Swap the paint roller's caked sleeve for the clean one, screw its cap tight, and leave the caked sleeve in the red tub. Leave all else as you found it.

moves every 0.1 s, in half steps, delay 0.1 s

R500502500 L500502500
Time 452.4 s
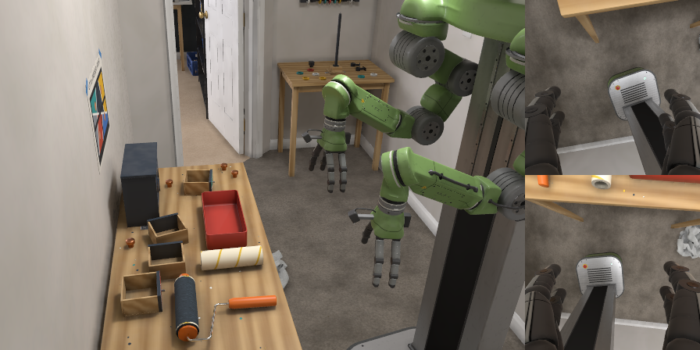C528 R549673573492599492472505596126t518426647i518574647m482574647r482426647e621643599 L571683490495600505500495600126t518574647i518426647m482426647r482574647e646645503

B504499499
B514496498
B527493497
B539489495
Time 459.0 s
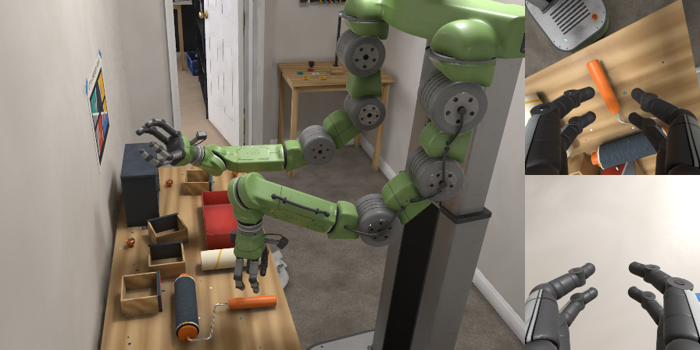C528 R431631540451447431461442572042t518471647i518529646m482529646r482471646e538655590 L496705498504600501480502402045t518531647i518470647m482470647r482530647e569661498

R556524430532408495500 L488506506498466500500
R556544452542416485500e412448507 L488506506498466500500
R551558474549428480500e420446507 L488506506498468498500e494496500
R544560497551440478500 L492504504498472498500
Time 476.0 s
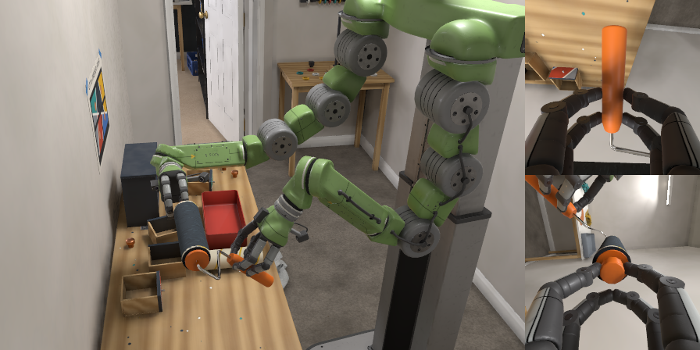C528 R455649493525499403517402505022t519481646i518519646m482505641r482495641e513646576 L492673473440579485524500403021t519518645i518481646m482481646r482518646e592667497

R508484504472500611500
R512486504472502613500
R514490506470502611500
R518492505470500611500
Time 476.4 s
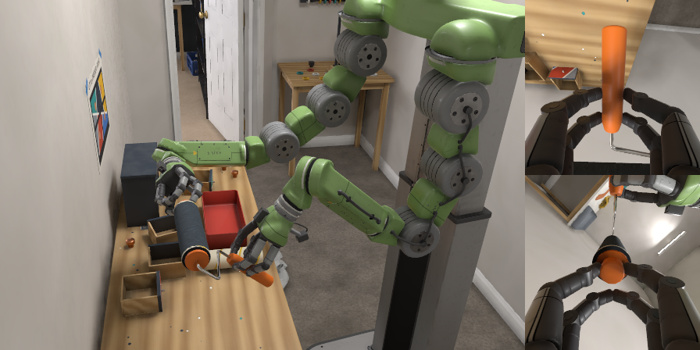C528 R457646493525499403589460523022t519481646i518519646m482505641r482495641e515648576 L492673473440579485524500403021t519518645i518481646m482481646r482518646e591667497

R518496505472500611500
R518500505473502603500
R512502504482500565500
hold
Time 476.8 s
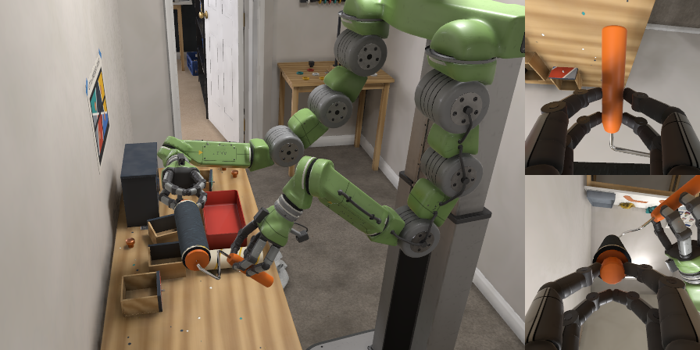C528 R460646494525499403595520524022t519481646i518519646m482505641r482495641e518651577 L492673473440579485524500403021t519518645i518482646m482481646r482518646e592667497

hold
R502500502500500500500
hold
Rt499521491i501471486m500483491r500517491
R502500502500500498500t500507498i500489497m500494498r500506498
R500500502502500496500t500499500i500501500m500501500r500499500
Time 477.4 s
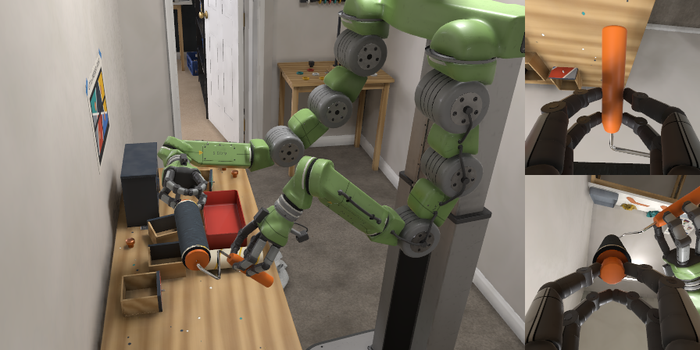C528 R460646494525499403595521524023t518481646i518520646m482505641r482495641e518651577 L492673473440579485524500403021t519518645i518482646m482481646r482518646e592667497

R498500502504500490500t500499500
R498498500505500480500t500499499i500501499m500501499r500499499
R494500500514500446500t500498500i500501500m500502500r500498500
R488502498523498409500t500494500i500504500m500508501r500492501
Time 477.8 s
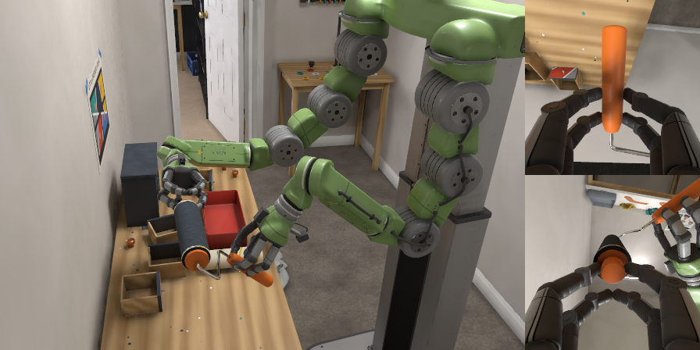C528 R459645494525499403597506525028t519479646i518523646m482507641r482493641e517650577 L492673473440579485524500403021t519518645i518481646m482481646r482518646e592667497

R486504496529498393500t500493500i500506500m500514503r500486503
R486508496528500391500t500496500i500505500m500515504r500485504
R490512496528500391500i500502500m500512503r500488503
R492514498528498389500m500507502r500493502
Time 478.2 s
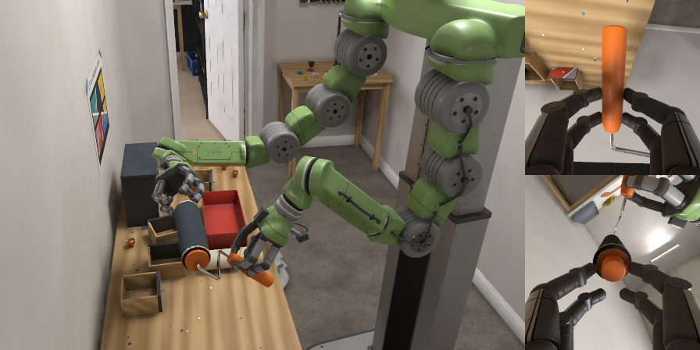C528 R456647493525499403570431519039t519472646i518528646m482521645r482479645e514647576 L492673473440579485524500403021t519518645i518482646m482481646r482518646e592667497

R496516498528498389500m500504501r500496501
R498518500528500391500t500500501
R502518502528498391500
R506518502528498391500
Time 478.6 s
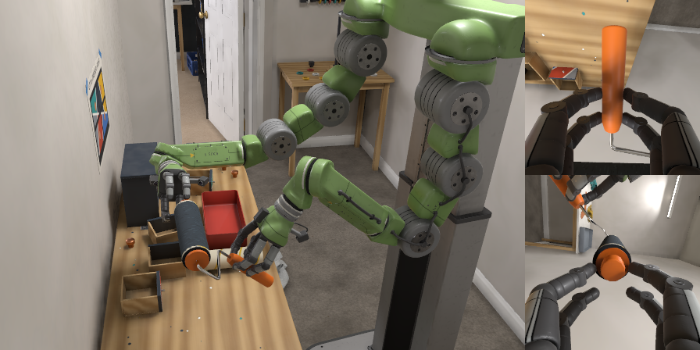C528 R454650493525499403495400500039t519472646i518528646m482526646r482474646e512645576 L492673473440579485524500403021t519518645i518482646m482481646r482518646e592667497

R510516502530498391500
R514516504528498391500e508494502 Li501534482m501537477r501465480e502502500
R514512504528500391500m500501501
R516508505528500389500
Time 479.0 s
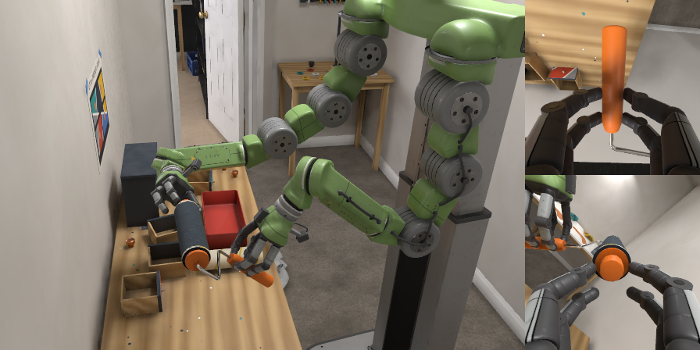C528 R457654493525499403418447479039t519472647i518528646m482527646r482473646e514644576 L492673473440579485524500403021t519518645i518482646m482482646r482518646e591667497

R518506505528498389500
R520502505528498391500
R520498505528498391500
R518494505528500389500
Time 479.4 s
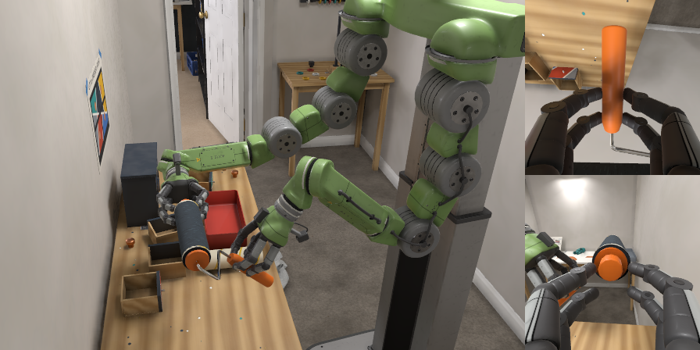C528 R460654494525499403405520475039t519472647i518528646m482528647r482473646e518644577 L492673473440579485524500403021t519518645i518482646m482482646r482518646e591667497

R516492505528500391500
R514490504528498391500
R512486504526498391500e506478502 Le502502500
R508484502528498389500
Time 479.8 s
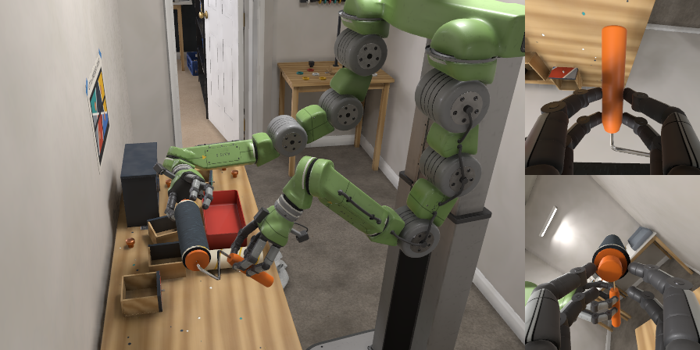C528 R463652495525499403453587487039t519472647i518528646m482528647r482473646e520641578 L492673473440579485524500403021t519518645i518482646m482482646r482518646e591667497

R504482502528498389500
R502484502527500397500
R502490500516500437500
R502498500505500478500
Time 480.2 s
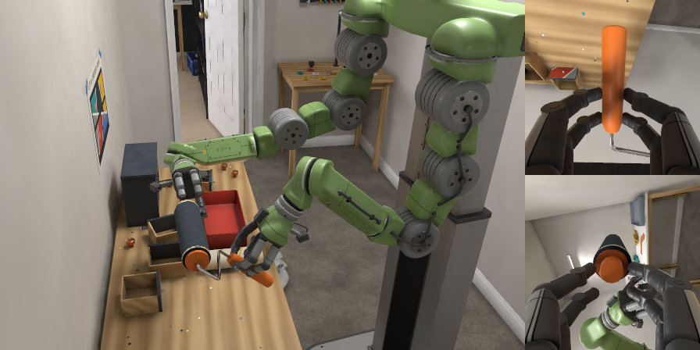C528 R463649495525499403528596506039t519472647i518528646m482528647r482473646e520637578 L492673473440579485524500403021t519518645i518482646m482482646r482518646e591668497

hold
hold
R502500502
hold
hold
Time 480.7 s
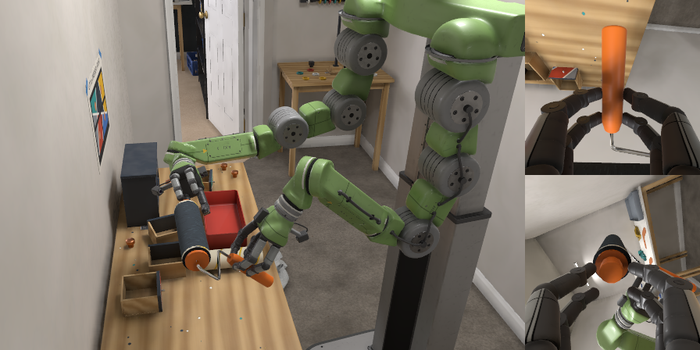C528 R463648495525499403532595507039t519472647i518528646m482528647r482473646e520637578 L492673473440579485524500403021t519518645i518482646m482482646r482518646e591668497

R504500502
hold
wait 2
R502500500500498502500t500506500i500495501m500494500r500504501
Rt500512500i500489501m500488500r500510501
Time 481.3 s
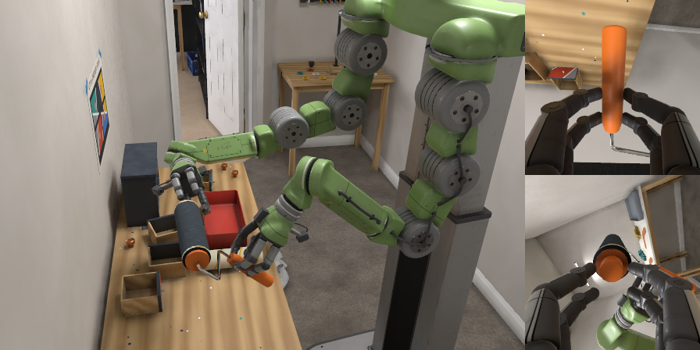C528 R463648495525499403531595507037t519474647i518527647m482526647r482474646e520637578 L492673473440579485524500403021t519518645i518482646m482482646r482518646e591668497

R504500498500500502500t500513500i500488500m500487500r500511500
Rt500502499i500496499m500496499r500503499 Lt499478490i501534483m501537478r501464480
R504502498500500504500t500511494i500483492m500486493r500514493
R504504498498500512500t500521490i500470485m500475486r500525487
